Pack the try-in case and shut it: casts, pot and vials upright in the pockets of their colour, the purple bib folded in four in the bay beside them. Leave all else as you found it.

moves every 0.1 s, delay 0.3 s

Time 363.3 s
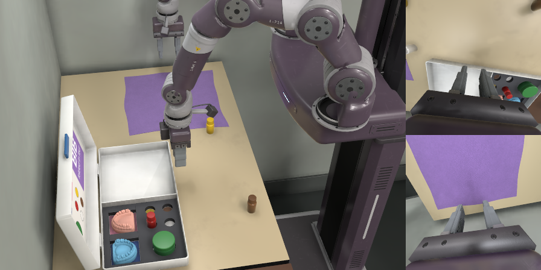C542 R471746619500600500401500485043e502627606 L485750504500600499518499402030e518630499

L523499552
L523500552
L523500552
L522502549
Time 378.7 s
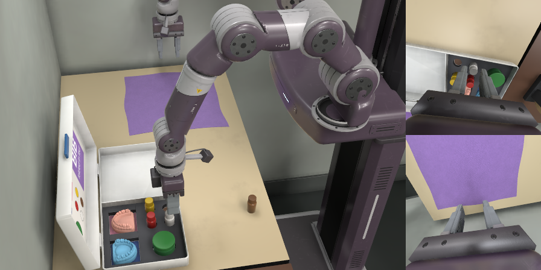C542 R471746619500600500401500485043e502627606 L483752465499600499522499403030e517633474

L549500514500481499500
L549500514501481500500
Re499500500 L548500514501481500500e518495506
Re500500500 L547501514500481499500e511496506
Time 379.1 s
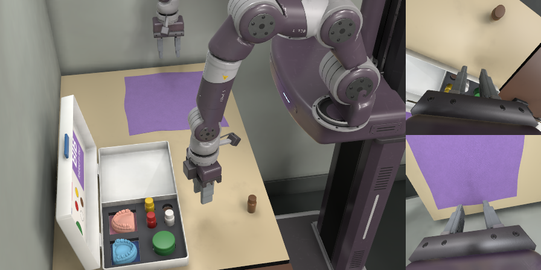C542 R471746619500600500401500485043e502627606 L502750471499600499547500412030e525626476

L545503513500482499500e503499505
L534510509500484499500e496509502
L521518506501487500500e489518500
L510514503501493500500e491515499
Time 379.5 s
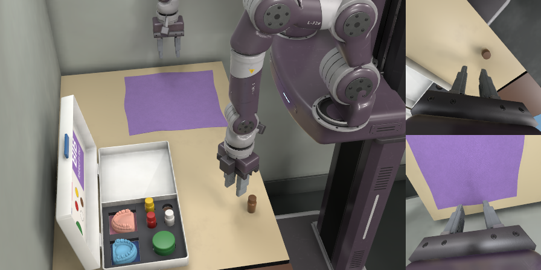C542 R471746619500600500401500485043e502627606 L523750478499600500570500429030e531623479

Le497505500
L501499499500500500500
L501499499
hold
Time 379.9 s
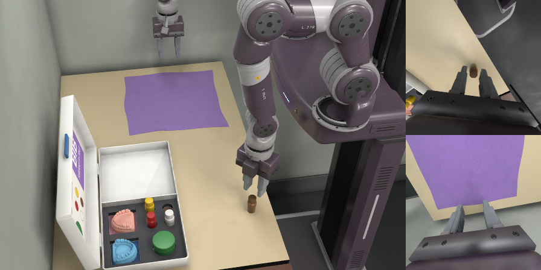C542 R471746619500600500401500485043e502627606 L533755481500600500582500443030e528628480

hold
hold
L498505494500500500510
L496511489
L497515491
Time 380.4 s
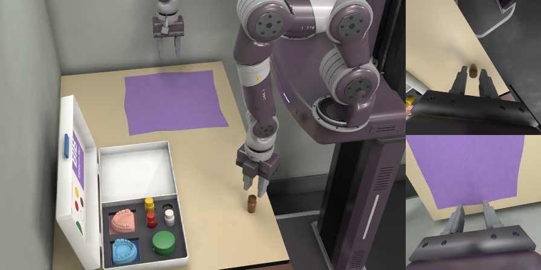C542 R471746619500600500401500485043e502627606 L533755481500600500582500443030e528628480

L499515496
L501509499500500500500
hold
hold
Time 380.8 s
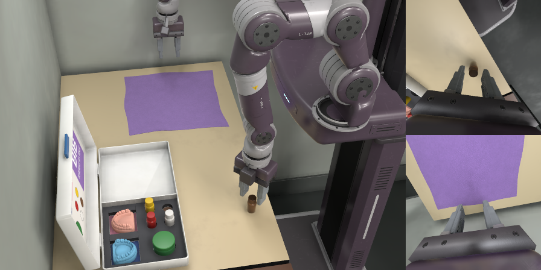C542 R471746619500600500401500485043e502627606 L532760478500600500583500444040e526632476

hold
L501499500500500500476
hold
hold
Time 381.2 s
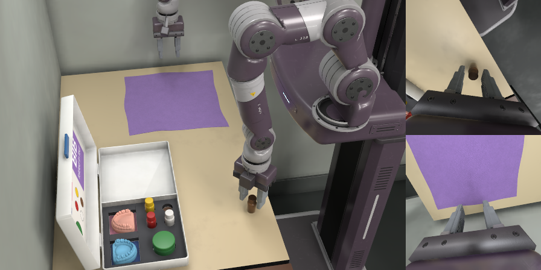C542 R471746619500600500401500485043e502627606 L532762478500600500583500444040e525635476

hold
L501498499
L501485499500504500500
L500471500500508500500
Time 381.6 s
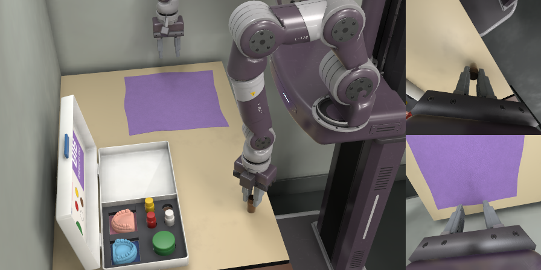C542 R471746619500600500401500485043e502627606 L532762478500600500583500444020e525635476

L495460500500511500500
Re501500500 L488457499500514500500e518459506
L472469499500515500500
L457485498500515500500
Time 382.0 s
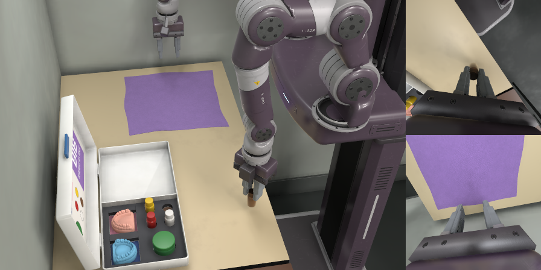C542 R471746619500600500401500485043e502627606 L531754478500600500578500437020e528628477

L449495498500515500500
L448498498500515500500
L449499499500514500500
L450498498500514501500
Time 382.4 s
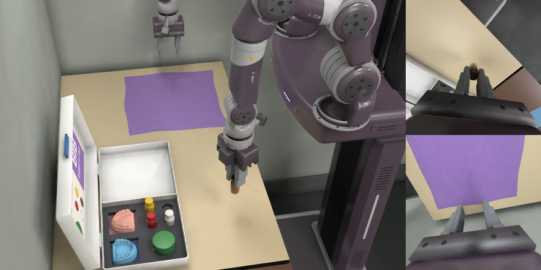C542 R471746619500600500401500485043e502627606 L517743477500600500562500422020e532617479

L449498498500515501500
L450501498500515501500
L457512498500514501500
L467523498501514501500
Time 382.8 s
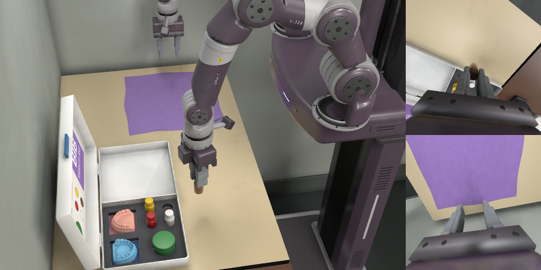C542 R471746619500600500401500485043e502627606 L495743476501600500544499410020e524621480

L482528499501512502500
L495526499500508502500
L501516499500504501500
L502505500
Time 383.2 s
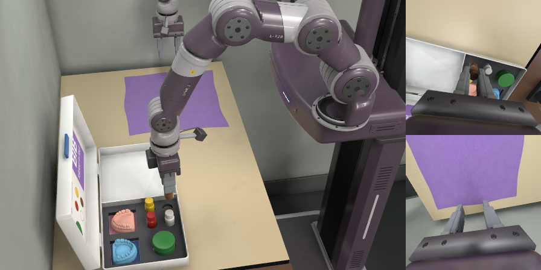C542 R471746619500600500401500485043e502627606 L477750476501600500524500403020e515631480

hold
hold
hold
hold
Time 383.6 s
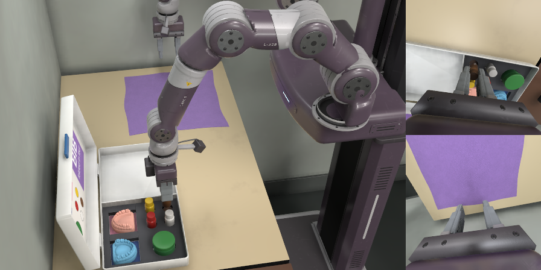C542 R471746619500600500401500485043e502627606 L477755476500600500519500402020e511637480

hold
L501503499
L502506498
L501508498
L501509499
L501509500
L501508500
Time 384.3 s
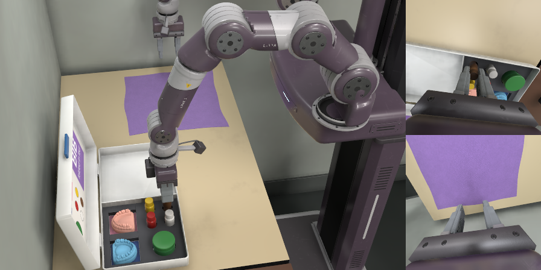C542 R471746619500600500401500485043e502627606 L477757476500600500519500402020e511638480

hold
hold
hold
L501500500500500500510
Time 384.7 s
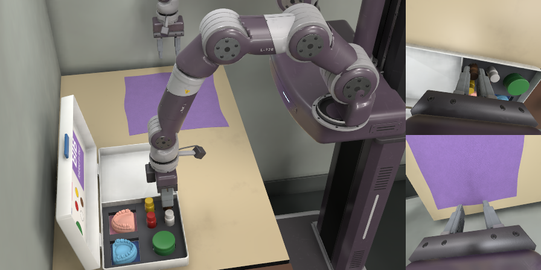C542 R471746619500600500401500485043e502627606 L477761476500600500519500402020e510641479

hold
hold
hold
L501496499
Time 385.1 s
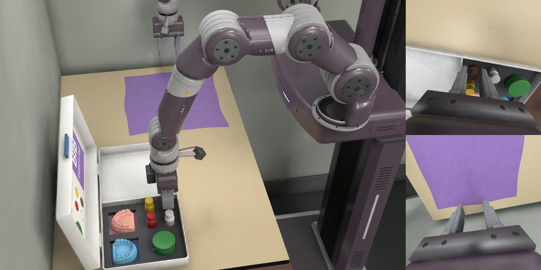C542 R471746619500600500401500485043e502627606 L477761476500600500519500402030e510642479

L501484501
L501472504500501500500
L502472515500507500500
L502480526500513500500
L502489532500516500500
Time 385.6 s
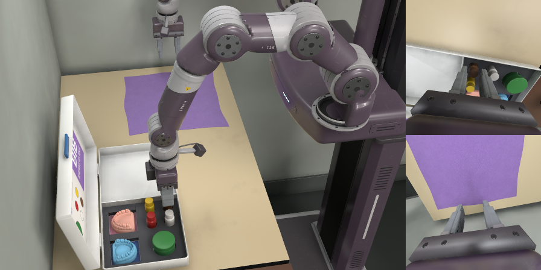C542 R471746619500600500401500485043e502627606 L477757476500600500519500402030e510640480

L501496534500518500500
L502500534500518500500
L502500534500518500500
L503499534501519500500
